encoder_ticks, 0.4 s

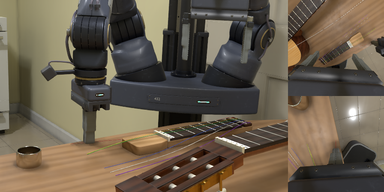R joints -13 50 -21 87 -5 45 60, 535 -209 772, 0 0 -100, -84 -54 0, 0. L joints -41 42 -27 75 -1 73 20, 513 47 962, 0 0 -100, 0 -100 0, 110. Torso joints 440. Camera 1362 -35 1060, -97 -7 -22, -8 100 5
1895,2614,1803,3036,1987,2561,2732,0,1580,2525,1739,2904,2034,2878,2271,110,440

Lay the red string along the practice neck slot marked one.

1884,2596,1805,3011,1984,2608,2726,3,1579,2525,1739,2904,2034,2878,2271,110,440
